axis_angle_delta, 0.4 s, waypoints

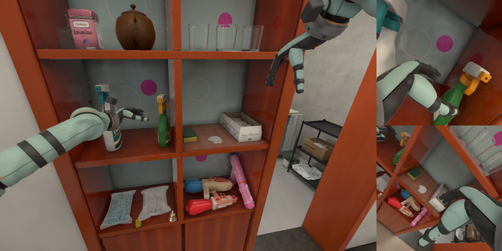R 433 -311 1499, 0 0 -100, 100 0 0, 81, tips 13 -10 103, 18 89 104, 3 90 105. L 686 47 1356, 30 -91 -28, -95 -30 -2, 70, tips 13 2 104, 18 -81 105, 3 -81 105. Head -10 22. Camera 93 -17 1558, 90 -17 -39, -18 -98 0

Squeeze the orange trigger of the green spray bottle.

right position: 0.0 -0.1 0.0; rotation: -0.01 -0.43 0.90 0.1
left position: 3.1 -1.5 -1.0; rotation: -0.96 -0.20 0.21 10.9; gripper: 7.0; thumb: 0.0 0.0 0.0; index: 0.0 0.0 0.0; middle: 0.0 0.0 0.0
head: 0.0 -0.1
